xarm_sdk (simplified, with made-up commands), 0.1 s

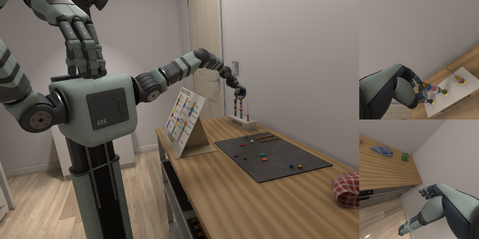R 516 -223 467, 0 0 -100, 100 0 0, 81, tips 13 -10 103, 18 89 104, 3 90 105, -11 90 102. L 139 832 163, 0 1 -100, -26 -97 -1, 0, tips 15 -31 89, 15 -48 91, 5 -37 63, -8 -34 56. Base. Camera 886 -377 482, -70 65 -28, 70 71 -9
right.set_servo_cartesian([516.3, -222.7, 466.8, -179.9, -0.1, 89.9])
right.set_gripper_position(850)
right.move_thumb(12.5, -10.3, 103.3)
right.move_index(17.8, 89.0, 104.3)
right.move_middle(3.3, 89.6, 105.3)
right.move_ring(-10.6, 89.9, 102.2)
left.set_servo_cartesian([139.2, 832.5, 162.9, -179.5, 0.0, -14.9])
left.set_gripper_position(0)
left.move_thumb(14.7, -30.8, 89.5)
left.move_index(15.4, -48.4, 91.0)
left.move_middle(5.5, -36.7, 62.5)
left.move_ring(-8.0, -34.1, 55.5)
base.move(0.0, 0.0, 0.0)

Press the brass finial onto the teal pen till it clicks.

right.set_servo_cartesian([516.3, -221.5, 467.0, -179.9, 0.0, 90.0])
left.set_servo_cartesian([137.6, 831.5, 152.9, -179.9, -0.1, -14.8])
left.move_thumb(14.4, -30.8, 90.3)
left.move_index(15.0, -48.6, 91.7)
left.move_middle(5.5, -36.7, 62.6)
left.move_ring(-8.0, -34.2, 55.0)
